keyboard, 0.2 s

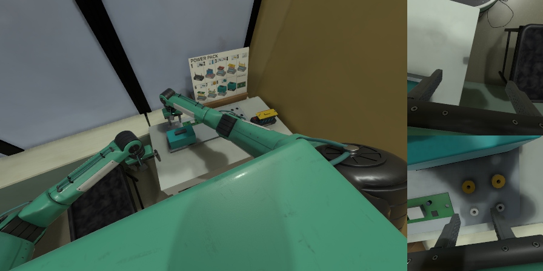R -185 696 568, 0 100 0, -93 0 -36, 53. L -282 649 260, 0 100 0, -91 0 -41, 110. Base. Camera 1494, 0 83 55, 100 0 0

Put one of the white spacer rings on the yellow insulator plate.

R> f6 w1 x25
